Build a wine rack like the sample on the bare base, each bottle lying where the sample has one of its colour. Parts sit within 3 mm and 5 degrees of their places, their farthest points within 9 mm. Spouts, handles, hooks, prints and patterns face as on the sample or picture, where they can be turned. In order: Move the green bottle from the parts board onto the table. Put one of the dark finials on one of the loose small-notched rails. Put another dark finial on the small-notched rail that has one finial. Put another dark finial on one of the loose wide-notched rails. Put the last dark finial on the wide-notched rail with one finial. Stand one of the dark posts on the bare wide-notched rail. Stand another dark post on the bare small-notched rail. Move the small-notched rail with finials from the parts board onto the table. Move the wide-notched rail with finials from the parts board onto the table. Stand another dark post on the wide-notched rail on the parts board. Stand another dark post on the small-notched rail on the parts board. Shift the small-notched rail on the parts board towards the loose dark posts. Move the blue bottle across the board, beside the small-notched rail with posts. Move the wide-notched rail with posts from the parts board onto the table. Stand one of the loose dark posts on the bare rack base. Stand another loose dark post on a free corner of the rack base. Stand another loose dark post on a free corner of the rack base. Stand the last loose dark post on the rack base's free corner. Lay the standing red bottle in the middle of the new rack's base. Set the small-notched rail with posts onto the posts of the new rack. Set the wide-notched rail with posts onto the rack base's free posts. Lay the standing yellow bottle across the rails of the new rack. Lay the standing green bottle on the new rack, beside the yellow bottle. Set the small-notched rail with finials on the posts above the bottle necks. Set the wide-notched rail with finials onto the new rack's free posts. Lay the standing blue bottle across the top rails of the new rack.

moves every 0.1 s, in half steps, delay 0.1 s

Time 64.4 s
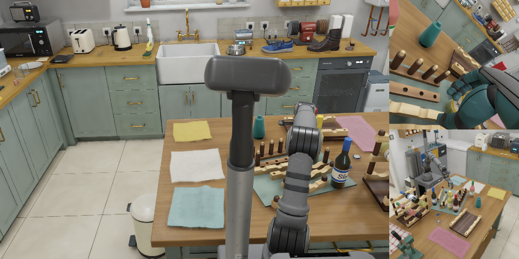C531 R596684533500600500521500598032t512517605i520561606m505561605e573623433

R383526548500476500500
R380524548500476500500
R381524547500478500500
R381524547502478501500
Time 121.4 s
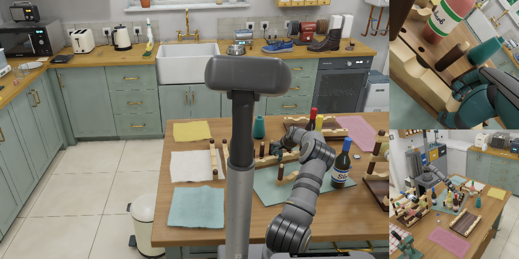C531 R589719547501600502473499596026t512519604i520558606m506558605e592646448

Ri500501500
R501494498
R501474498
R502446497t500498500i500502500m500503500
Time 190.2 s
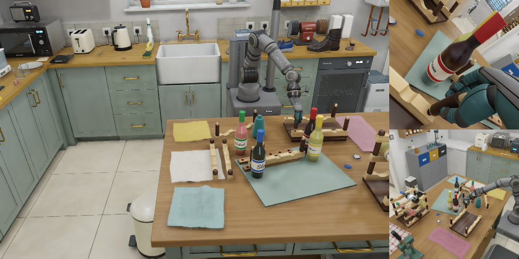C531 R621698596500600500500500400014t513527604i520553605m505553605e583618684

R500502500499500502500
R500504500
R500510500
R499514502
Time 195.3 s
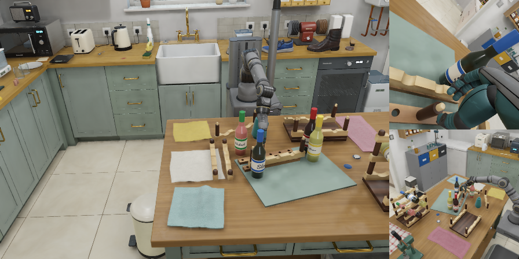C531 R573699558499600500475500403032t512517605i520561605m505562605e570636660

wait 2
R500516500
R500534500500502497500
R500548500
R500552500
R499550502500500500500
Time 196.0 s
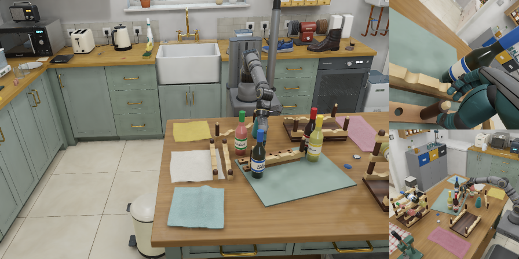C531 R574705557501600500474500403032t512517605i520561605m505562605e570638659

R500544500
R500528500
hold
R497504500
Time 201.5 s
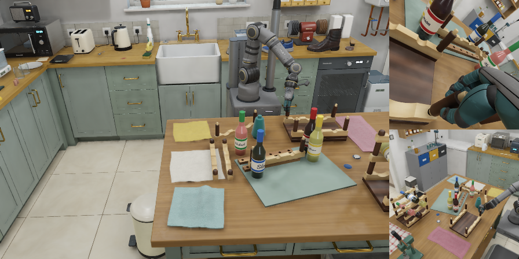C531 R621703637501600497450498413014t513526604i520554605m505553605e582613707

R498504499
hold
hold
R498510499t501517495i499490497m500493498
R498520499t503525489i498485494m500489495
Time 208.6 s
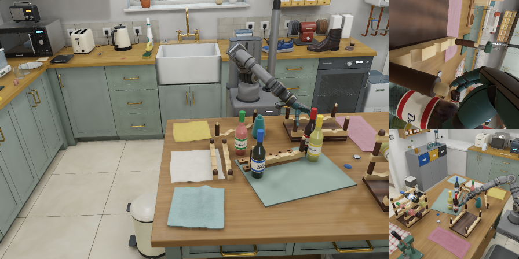C531 R630695583510565424599500514075t512495604i520583605m505583606e553633669

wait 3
R499500502
hold
hold
R500498500
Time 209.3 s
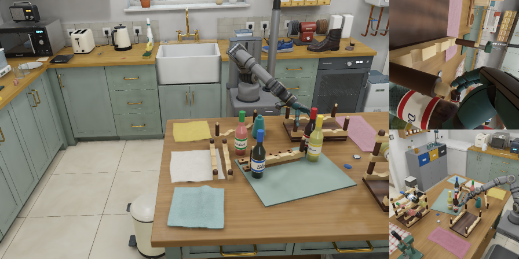C531 R630695583510565424599500513075t512495604i520583605m505583606e553633669

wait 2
R500512483
R502524467498500499500
R505536456e516530462
R504538454e520532460
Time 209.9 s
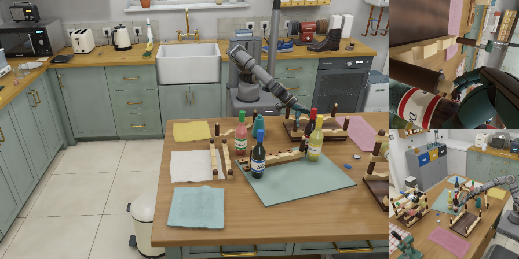C531 R630698580510564424599500513075t512495604i520583605m505583606e554636665

R506538455e523530462
R505534459e521528468
R503524472
hold
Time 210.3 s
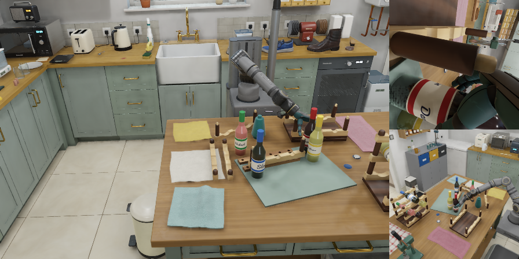C531 R631704573510564424599500514075t512495604i520583605m505583606e558640661

hold
Rt500503500i500498500m500498500
Rt500508500i500492500m500493500
Rt500512500i500489500m500489500
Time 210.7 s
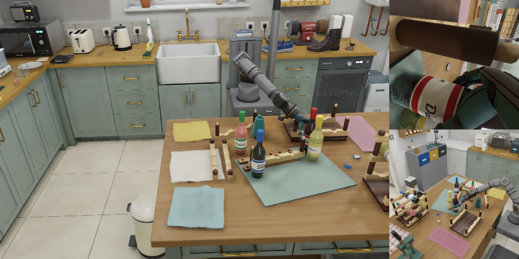C531 R631705571510564424599500513069t513499605i520580606m505581606e558641659

Rt500511500i500489500m500489500
Rt500511500i500489500m500488500
Rt500502500i500501500m500495500
Rt501513499i499495500m500496499
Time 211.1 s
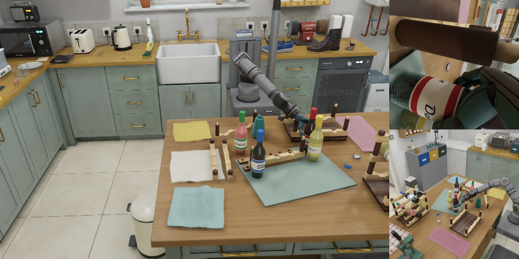C531 R631705571510564424599500513052t513506605i520572606m505570606e558641659

Rt502527496i499489499m500491497
R499494502t503536492i499482498m500485496
R500472503503500500500
R504446508506500502500t503536490i498480497m499482495e541450528
R509434522519504504500t502536490e577426544
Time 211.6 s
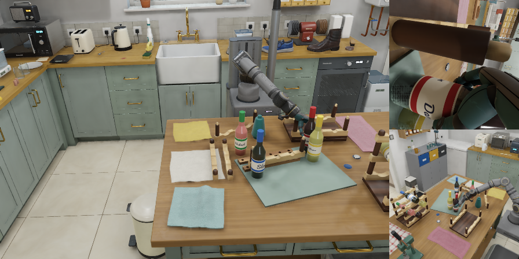C531 R631702572510565425599500513049t514509605i520572606m506570605e561638661

R517430537532506506500e601422555
R522434548541510508500e600436553
R522438551543512509500e587456547
R522446551545512510500e574474537
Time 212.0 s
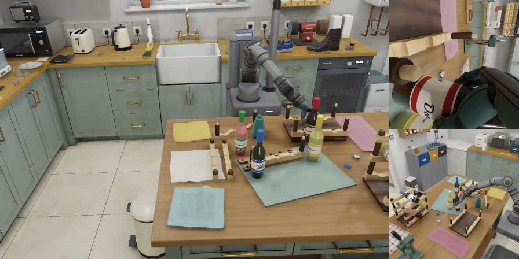C531 R634693578505578438599502510049t514509605i520572605m505569605e573628668

R522450551545512510500e564486527
R522456551546512512500e555494516
R522464551546512512500e550502507
R521474550546510512500e544510498
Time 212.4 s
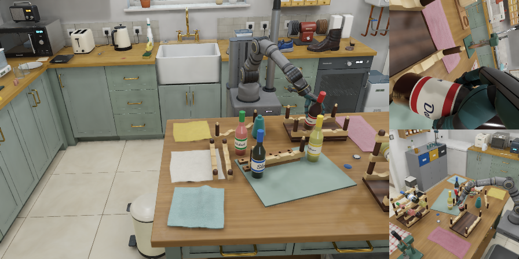C531 R638685588496592461600507504049t514509605i519572605m505569605e585624674

R522484548546510509500e542516491
R522494548546510509500t501535490i499479497m500483496
R522500548546510509500
R522510548546510512500e534528478
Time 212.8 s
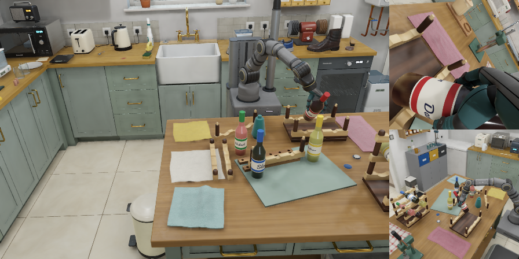C531 R642683599487599491599513500049t512509605i520572605m505570605e593628672

R520518547546510512500
R521528545545510510500
R520536544546510509500
R520542544546510509500
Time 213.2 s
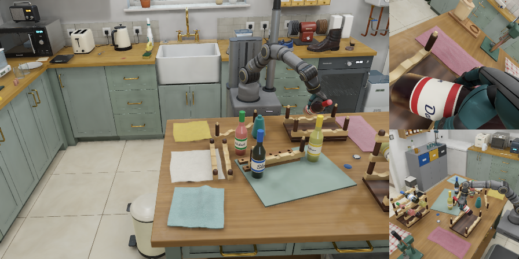C531 R646688608481596519598520499049t511509605i520572606m505570605e598633668

R518546546546512509500
R518548546546512509500
R518550546546510509500
R520550544545510510500
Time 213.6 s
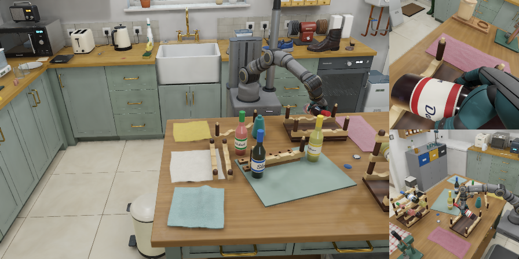C531 R650696617477586546597526499049t511509605i520572605m505570605e602640663

R516552542540508510500
R512552531530506507500
R506552519518504503500
R501536508t506535490
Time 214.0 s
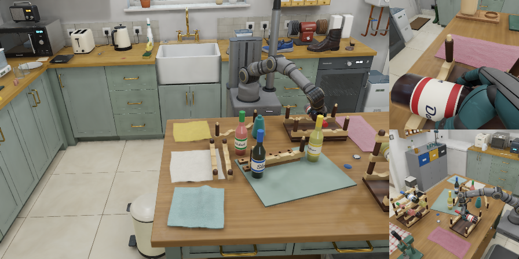C531 R652704623476574562595531500049t510509605i520572605m505570605e604645660

hold
hold
hold
hold
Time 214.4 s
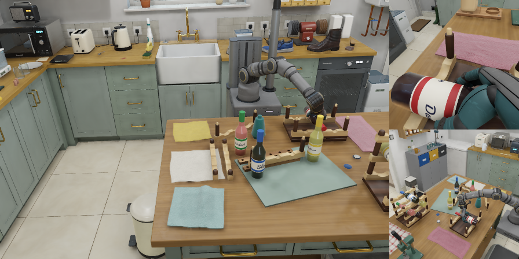C531 R652708624476573564595531500049t512509605i520572605m505570605e605647659

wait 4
R497502500503502500500
R496510499506504502500
R496516499509504502500
R497516500509504502500
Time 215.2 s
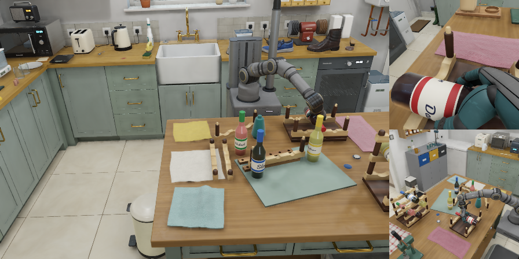C531 R652710624476571566595532500049t512509604i520572605m505570605e605649658

R497512500
R497508500502502501500
R497506500
R497504500
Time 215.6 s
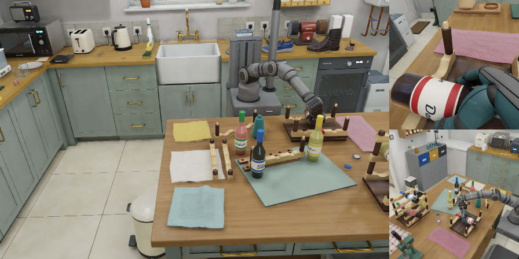C531 R652712624477569568595533499049t512509604i520572605m505570605e605651658

hold
Rt506535490i498479497
hold
hold
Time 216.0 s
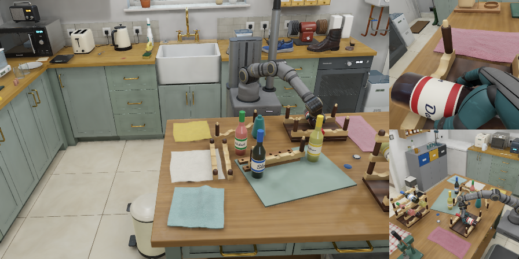C531 R652713624477569568594533499049t512509605i520572605m505570605e605651658

R497500500t502519497i499489499m500491498
Rt499500500i501500500m500500501
Rt499499500i500501500m500501500
Rt500499500i500501500m500502500
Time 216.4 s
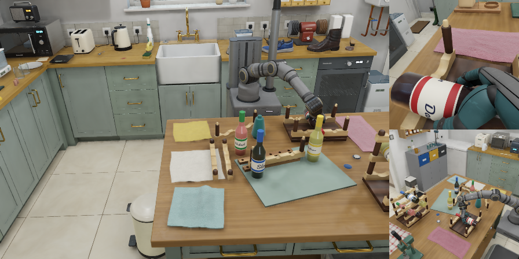C531 R652713624477569568594533499052t512508604i520573605m505571606e605651658

Rt500499500i500502500m500502500
Rt500498500i500502500m500503500
Rt500491500i500508500m500507500
Ri500509500m500508500
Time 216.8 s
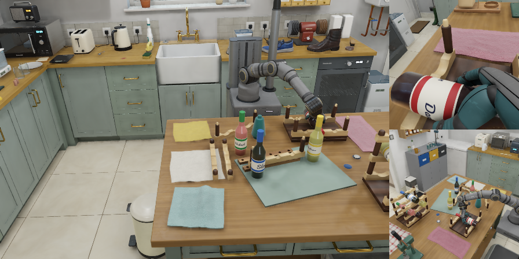C531 R652713624477569568594533499060t512504605i520577606m505575606e605651658

Rt500494500i500505500m500504500
Rt500499500i499500500
R503486500i500497500
R512462501i500497500
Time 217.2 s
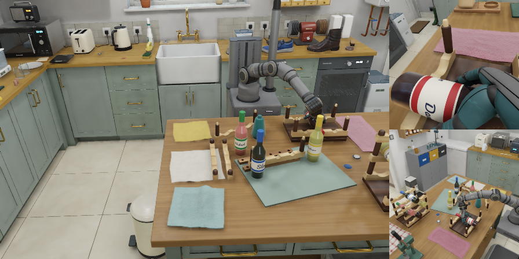C531 R652712624477569568594533499069t512498605i520581606m505579606e605651658

R516434502t501505500i500496500m500495500
R514412508t501510500i500492500m500490500
R501400516t500511500i500489500m500489500
R483392527t500510500i500489500m500495500
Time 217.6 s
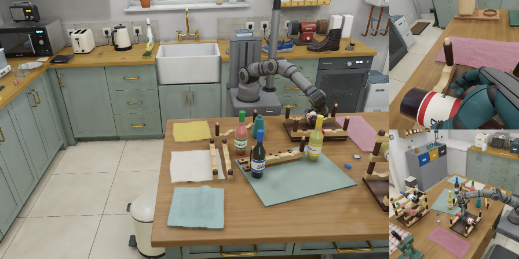C531 R655699625477570568594533499052t513507605i520573606m505571606e605646660

R466390537t500504500i500496500m500495500
R456390542t500503500i500497500e463424547
R452390544t500506499i500496499m500495498
R451392543t500501500i500498500m500499500
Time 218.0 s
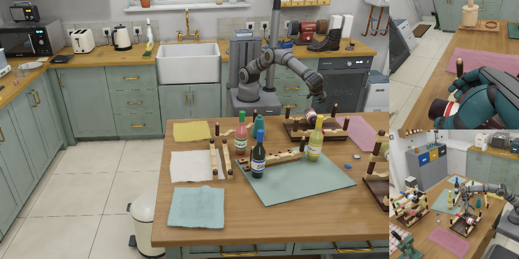C531 R648680632477570568595533499040t513513605i520566605m505566605e600633668

R452392542
R454392543t500499500m500501500
R454392543
R452392542
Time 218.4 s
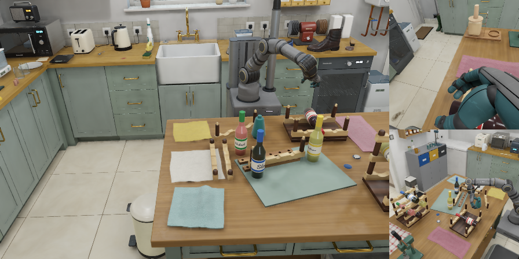C531 R640661639477570568595532499040t513513604i520565606m505566605e594624677

R456402540
R464418533
R473442523
hold
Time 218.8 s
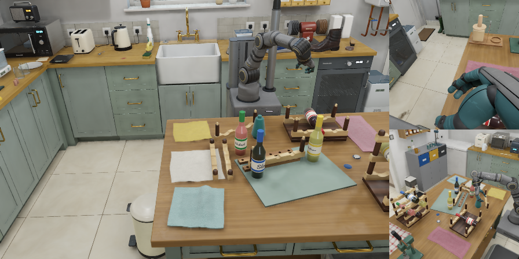C531 R633646645477570568595533499040t513513604i520565606m505566605e590620683

R493488502
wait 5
R498500499
hold
hold
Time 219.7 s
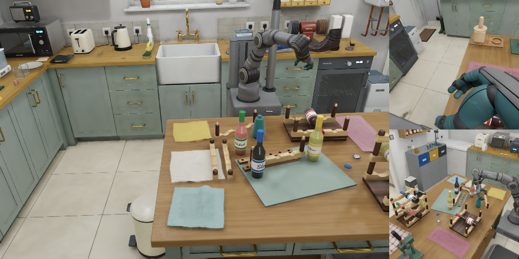C531 R633645646477569568595533499040t513513604i520565606m505566605e590620683

R500500497
R502500494498500493500
R508498489492502484500
R513496479485502474500
R518490469476504462500
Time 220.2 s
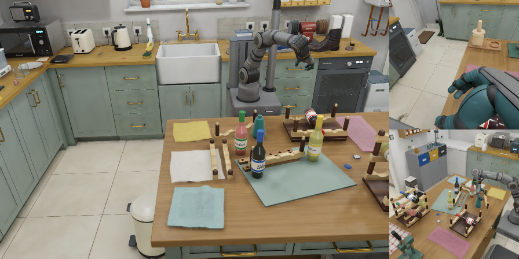C531 R634645644481572566596527498040t513513604i520565606m505566605e590620683

R525486456467508451500
R529476444457512441500
R528464429446518435500e468486524
R525452412435524433500e465486527
